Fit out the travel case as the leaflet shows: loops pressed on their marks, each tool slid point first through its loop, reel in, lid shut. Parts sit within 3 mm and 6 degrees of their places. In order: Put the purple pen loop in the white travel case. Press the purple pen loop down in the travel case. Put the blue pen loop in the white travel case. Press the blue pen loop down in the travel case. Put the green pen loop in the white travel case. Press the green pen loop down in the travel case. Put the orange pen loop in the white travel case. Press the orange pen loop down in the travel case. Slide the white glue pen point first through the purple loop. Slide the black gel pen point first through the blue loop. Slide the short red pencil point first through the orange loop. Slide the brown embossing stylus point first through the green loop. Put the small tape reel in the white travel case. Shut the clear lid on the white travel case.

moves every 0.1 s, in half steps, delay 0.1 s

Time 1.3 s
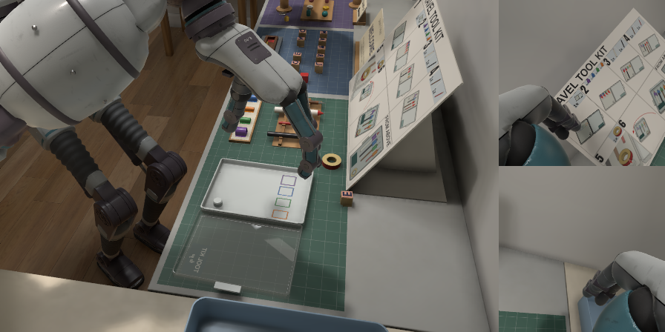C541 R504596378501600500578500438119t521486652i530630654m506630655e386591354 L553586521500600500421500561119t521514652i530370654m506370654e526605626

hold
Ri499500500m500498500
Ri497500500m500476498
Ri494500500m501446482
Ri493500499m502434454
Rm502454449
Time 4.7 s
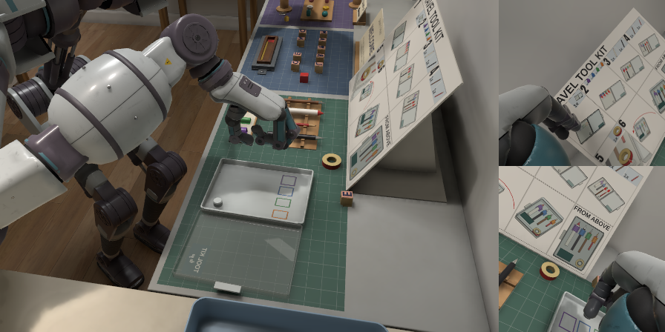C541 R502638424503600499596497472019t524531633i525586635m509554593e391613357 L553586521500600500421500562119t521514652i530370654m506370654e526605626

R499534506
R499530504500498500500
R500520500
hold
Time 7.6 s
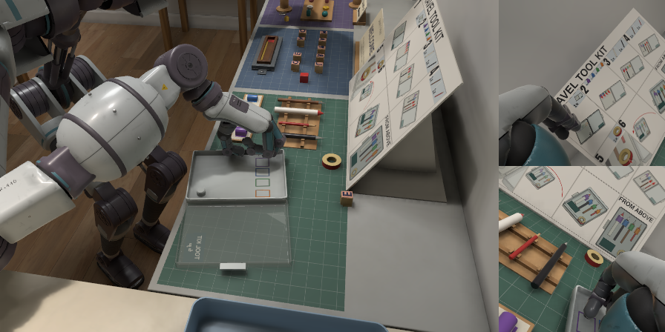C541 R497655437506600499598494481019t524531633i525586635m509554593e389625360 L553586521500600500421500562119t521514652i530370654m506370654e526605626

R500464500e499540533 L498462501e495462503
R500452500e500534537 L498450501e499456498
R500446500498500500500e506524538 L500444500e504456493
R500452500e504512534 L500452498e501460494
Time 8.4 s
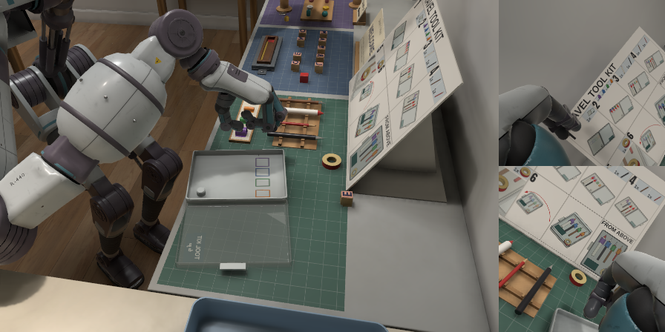C541 R497637437506600499598494482019t524531633i525586635m509554593e390634373 L553569522500600500421500562119t521514652i530370654m506370654e526589624

R500496500e500526529 Le495488505
L502502500
hold
R500498500500500500500
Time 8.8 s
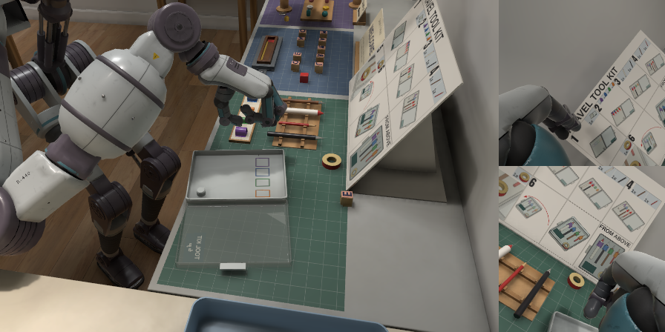C541 R497635437506600499598494482019t524531633i525586635m509554593e389638378 L553567521500600500421500562119t521514652i530370654m506370654e525585625

hold
R491502496 L498498500
R475508486
R454516475500500498500
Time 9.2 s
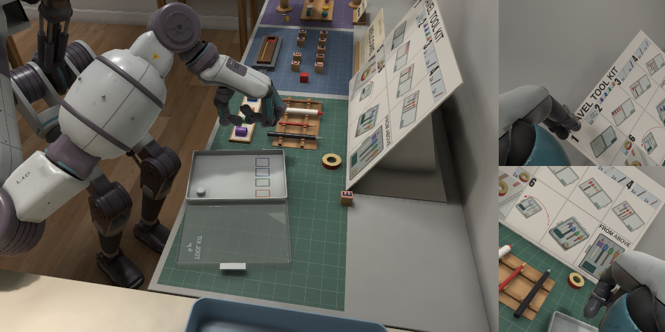C541 R496635437506600499598494482019t524531633i525586635m509554593e389638378 L553566521500600500421500561119t521514652i530370654m506370654e525585625

R438522465501498496500
R425526460
R420526457499498496500
R421530459
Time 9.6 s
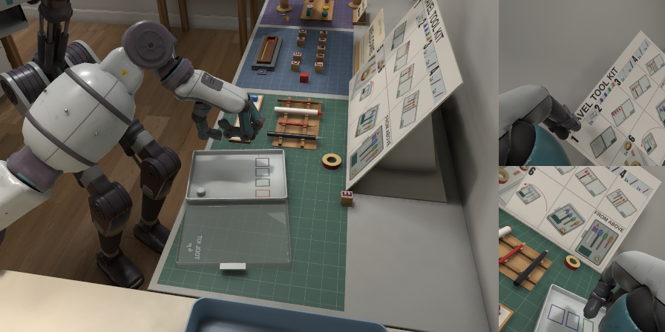C541 R484639430508600499598492482019t524531633i525586635m509554593e369638375 L553566521500600500421500562119t521514652i530370654m506370654e525585625

R427532461500498498500
R440536468e386464494
R460540478
R480532489500500500500
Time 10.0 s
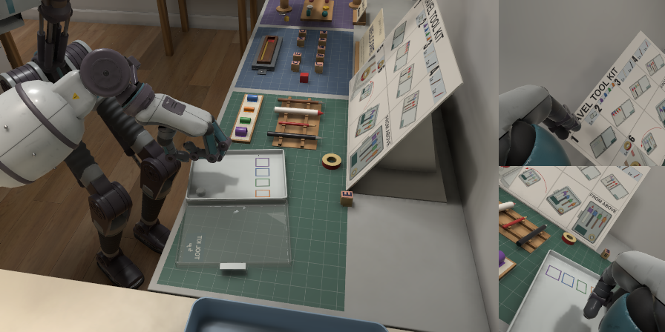C541 R469646422510600499598490484019t524531633i525586635m509554593e342632373 L553566521500600500421500562119t521514652i530370654m506370654e525585625

R493516494
R499504498
hold
hold
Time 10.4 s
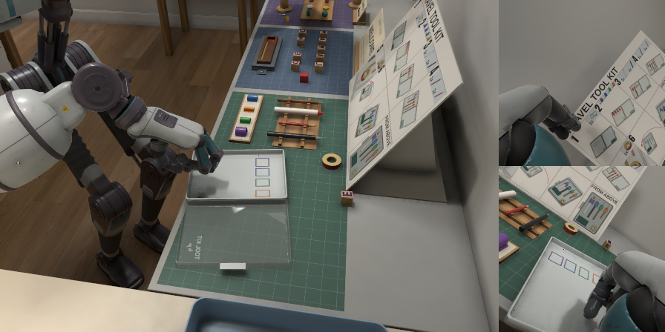C541 R466651420510599499598490484019t524531633i525586635m509554593e335630373 L553566521500600500421500561119t521514652i530370654m506370654e525585625

R502512500
R504524501
R508526500
R511520498
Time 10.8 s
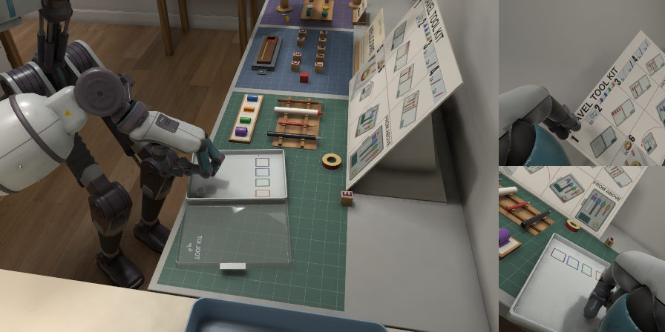C541 R466654420510600499598490484019t524531633i525586635m509554593e335631374 L553566521500600500421500562119t521514652i530370654m506370654e525585625

R513510497
R517502496
R519500496
R519500496
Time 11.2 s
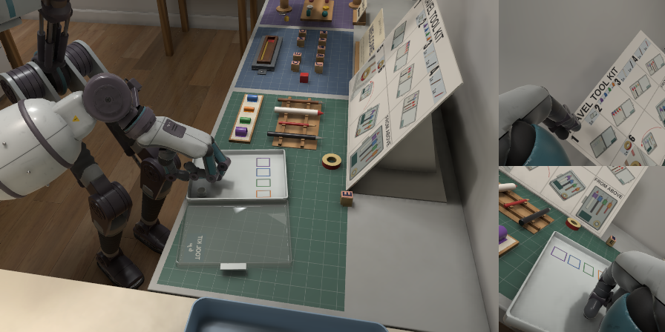C541 R470656420510600499598490484019t524531633i525586635m509554593e337634375 L553566521500600500421500561119t521514652i530370654m506370654e525585625

R519500496
R519500496
R519500496
R517500496
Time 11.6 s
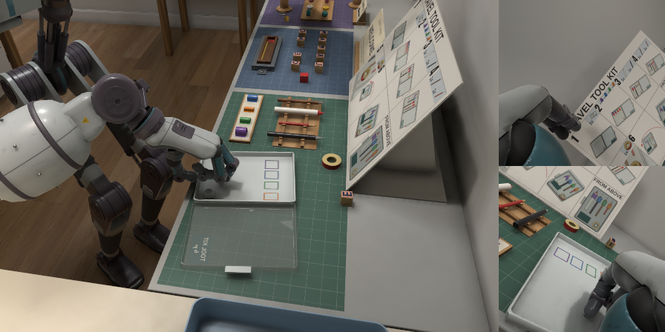C541 R474656419510600499598490484019t524531633i525586635m509554593e342636375 L553566521500600500421500561119t521514652i530370654m506370654e525585625

R511500498
Rt501499500
hold
hold
R496486499
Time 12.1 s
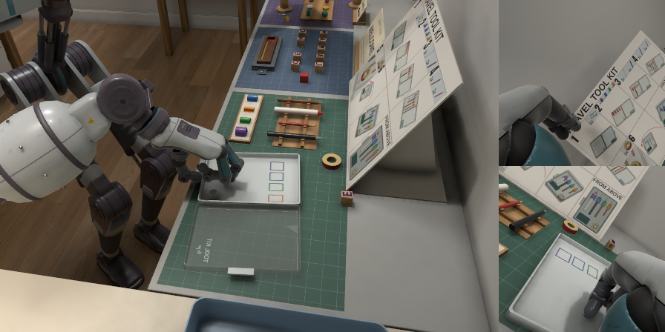C541 R476656418510600499598490484020t525530633i525586635m509554593e344637375 L553566521500600500421500562119t521514652i530370654m506370654e525585625

R495470503t500501500
R504458519
R515458540500502500500e562508498
R529472570500504502500e594530510
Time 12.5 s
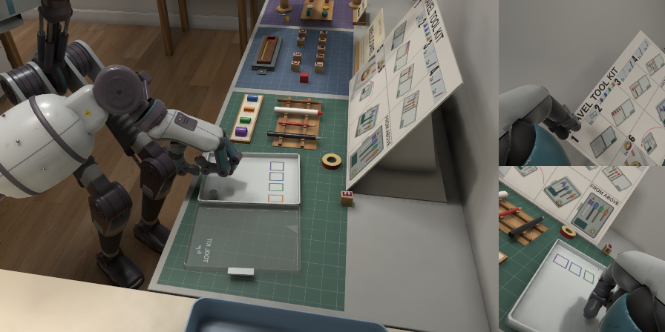C541 R475650420510599499598490484019t525530633i525586635m509554593e347636374 L553566521500600500421500561119t521514652i530370654m506370654e525585625

R538488593501506504500e619548528
R542498602501506504500e628552542
R497504495500500500500t499500500
hold
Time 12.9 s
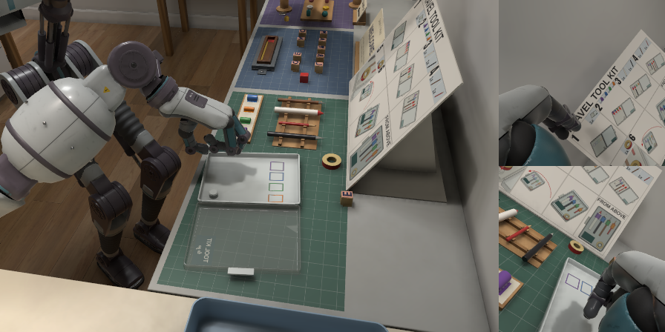C541 R479647429509600498598491482019t525530633i525586635m509554593e359640376 L554567522500600500421500561119t521514652i530370654m506370654e525585625

hold
hold
hold
R499500498e499494496
Re499484487
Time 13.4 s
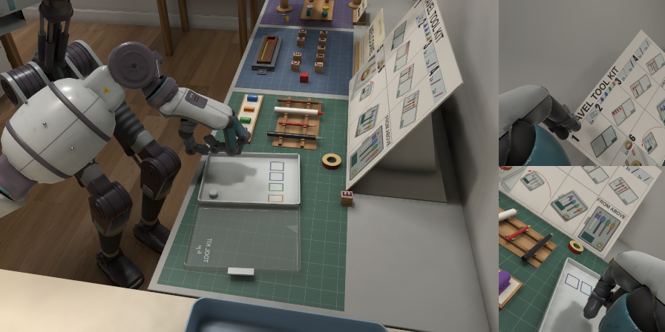C541 R479647429509600498598490482019t524531633i525586635m509554593e359640376 L554567522500600500421500561119t521514652i530370654m506370654e525585625

Re498476483
Re497476485
hold
hold
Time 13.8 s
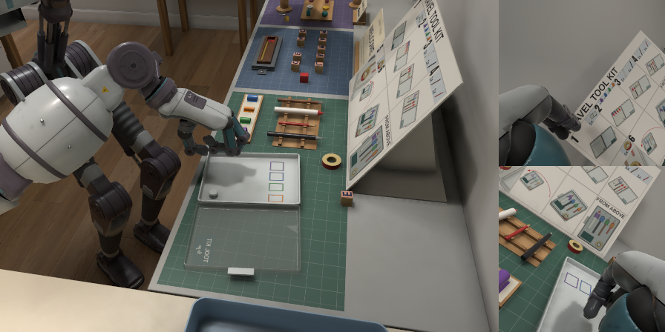C541 R479647429509600498598490482019t524531633i525586635m509554593e358635373 L553566521500600500421500562119t521514652i530370654m506370654e526585625

hold
hold
hold
Re499474485
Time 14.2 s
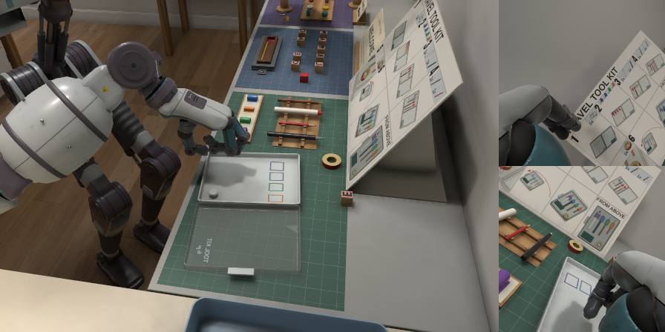C541 R479647429510600498598490482019t524531633i525586635m509554593e358635373 L553566521500600500421500562119t521514652i530370654m506370654e526585625

Re500452471
Re499444469
Re499446471
Re500446473
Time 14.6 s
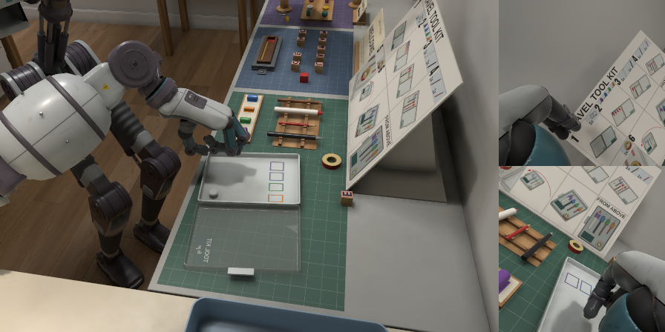C541 R479647429510600498598490482019t524531633i525586635m509554593e358627368 L553566521500600500421500561119t521514652i530370654m506370654e526585625

Re502448476
Re501448478
Re503448480
Re505450481
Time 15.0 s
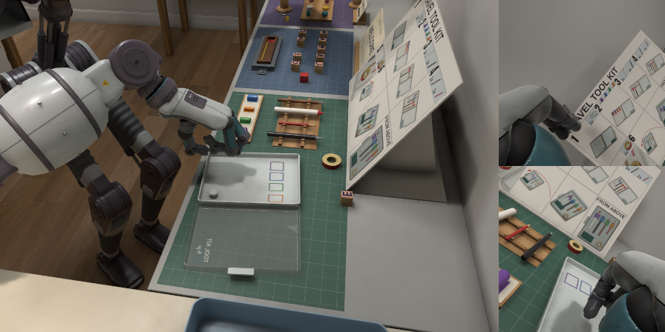C541 R479647429510600498598490482019t524531633i525586635m509554593e359616363 L553566521500600500421500561119t521514652i530370654m506370654e526585625

Re504450482
R498500500e504450484
Re506448485
Re507452487
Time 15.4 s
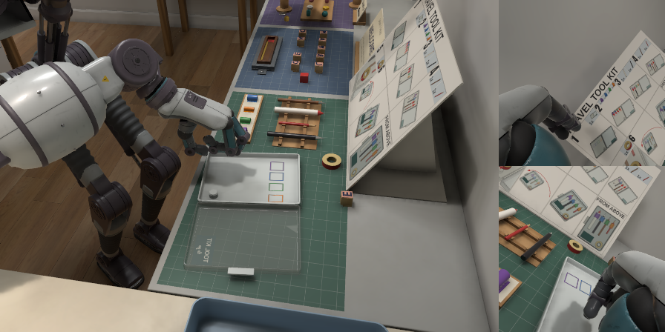C541 R479647429510600498598490482019t524531633i525586635m509554593e360605359 L553566521500600500421500561119t521514652i530370654m506370654e525585625

Re505452487
Re509452490
Re509450490
Re508462494
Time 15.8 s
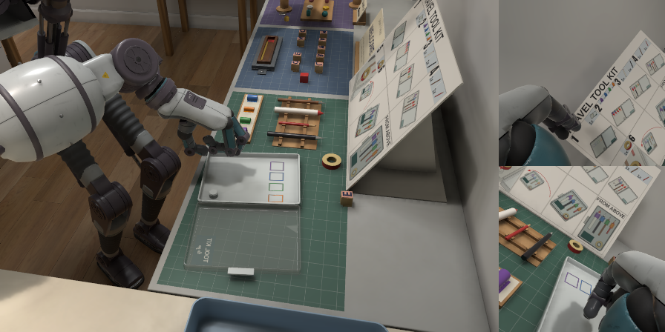C541 R479647429510599498598490482019t524531633i525586635m509554593e361595356 L553566521500600500421500561119t521514652i530370654m506370654e526585625

hold
hold
hold
R509500523501502502500
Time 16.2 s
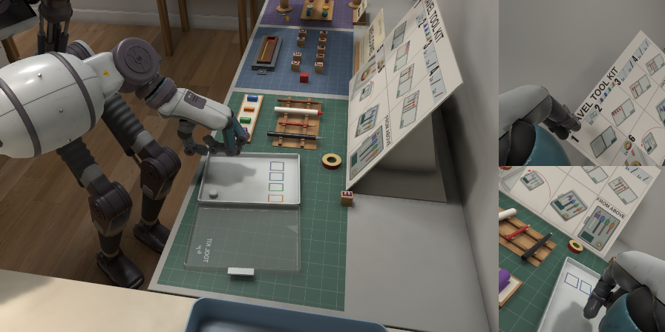C541 R479647429510600498598490482019t524531633i525586635m509554593e362590356 L553566521500600500421500562119t521514652i530370654m506370654e526585625

R521500550
R533500578500504502500e608518511
R538498591499506504500e633520520
R541496598501506504500e641522531
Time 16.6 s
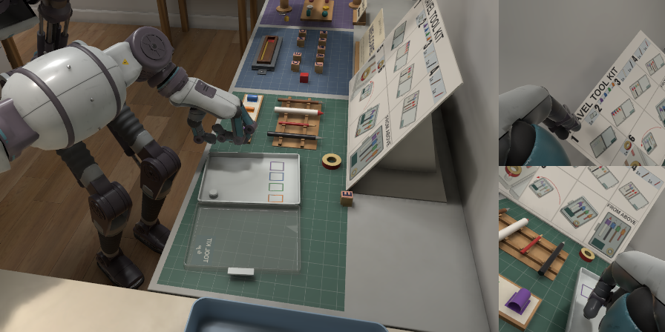C541 R484647441508600499598492480019t524531633i525586635m509554593e375593357 L553566521500600500421500561119t521514652i530370654m506370654e526585625

R536502593501506504500e631524538
R527514568e595524534
R517526543500502502500
R506520520
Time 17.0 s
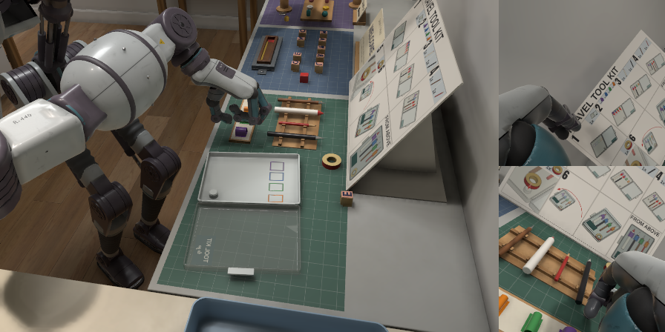C541 R491649458505600499597495476019t524531633i525586635m509554593e402598364 L553566522500600500421500561119t521514652i530370654m506370654e526585625

hold
hold
hold
hold
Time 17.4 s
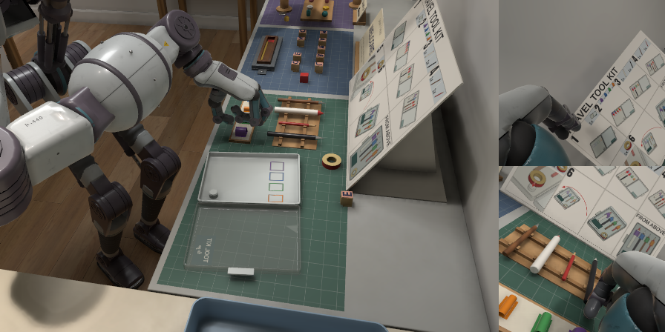C541 R491650460505600499597495476019t524531633i525586635m509554593e405600365 L553566521500600500421500562119t521514652i530370654m506370654e526585625

R499504498
R497508497501498502500
R497508497501496504500
R499508498501496504500
R499508498501498504500
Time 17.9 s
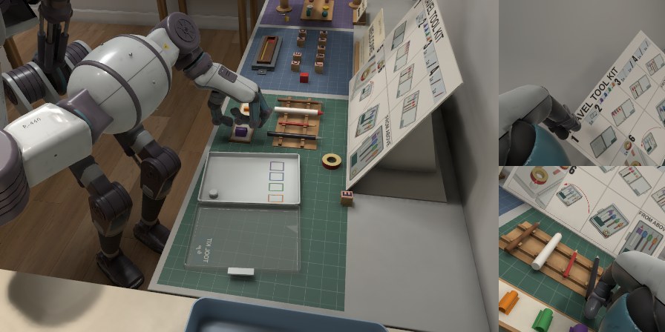C541 R490651459504600500597496477019t524531633i525586635m509554593e404600365 L553566521500600500421500562119t521514652i530370654m506370654e526585625

R498508500501498504500
R500506500
R500506500500498502500
R500508500
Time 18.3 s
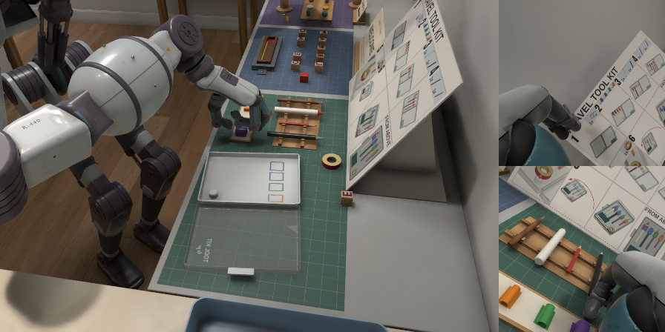C541 R490653459501600500598499478019t524531633i525586635m509554593e403600365 L553566521500600500421500561119t521514652i530370654m506370654e526585625

R500508500
R500510500
R500510500
R500508500
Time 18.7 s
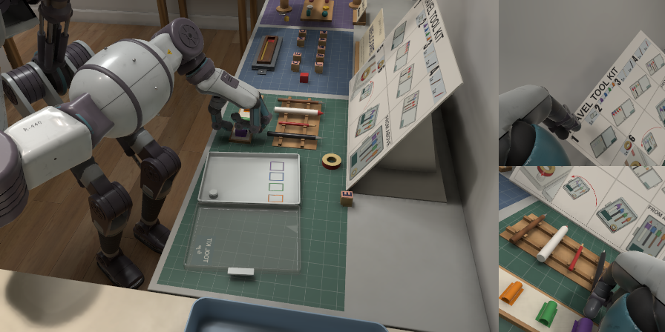C541 R490655459500600500598500479019t524531633i525586635m509554593e403601365 L553566521500600500421500561119t521514652i530370654m506370654e526585625

R500508500
R500510500
R500500500
hold
